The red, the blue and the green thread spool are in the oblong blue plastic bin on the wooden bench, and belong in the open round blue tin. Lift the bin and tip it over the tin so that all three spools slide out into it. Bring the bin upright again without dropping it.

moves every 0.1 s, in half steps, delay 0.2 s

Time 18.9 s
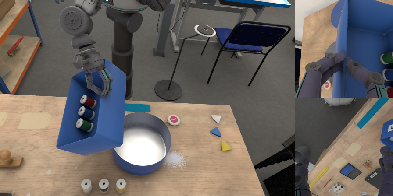C549 R438565393500600500573500432083t500450596i508549597m492549597e437523449 L484593330541572444417555510000t500504595i508497595m492495596e492527388

L560490489525516459500
L560494489525518459500
L560496489525520459500
L559498491521522460500m500524481
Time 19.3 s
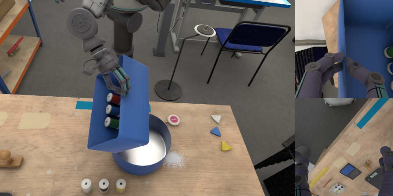C549 R438565393500600500573500432083t500450596i508549597m492549597e437523449 L496589327558566452439574529000t500504595i508496595m492496595e497527384

L555498492517524460500
L553500492513524459500
L547502493509524461500e482508502
L541502495505524460500t500471469i500527481e475510503
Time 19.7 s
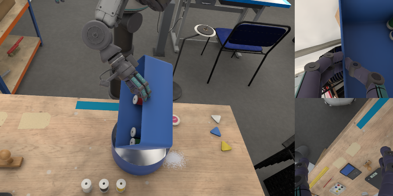C549 R438565393500600500573500432083t500450596i508549597m492549597e437523449 L509588325569554452470582548000t500504594i508495596m492497595e499528382

L532502498502526462500
L526504499502524464500t500471471i500528479
L518506500502522464500
L508506499500522464500t500472472i500530477
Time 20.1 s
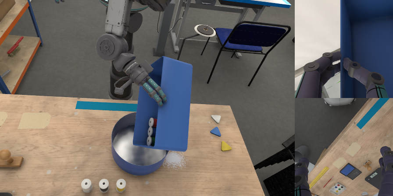C549 R438565393500600500573500432083t500450596i508549597m492549597e437523449 L518589323572536440504584554000t500503593i508493597m492497595e495530383

L496508500500522466500
L486510500502522466500
L476510499502522466500
L470510500502522466500
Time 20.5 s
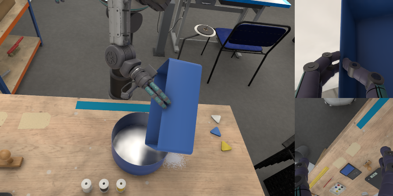C549 R438565393500600500573500432083t500450596i508549597m492549597e437523449 L520590323568517429534579552000t500502593i508493597m492497596e488535382

L466508500502522466500t500473473i500530476
L464506500502520466500
L466504502500520466500
L469504506500522466500
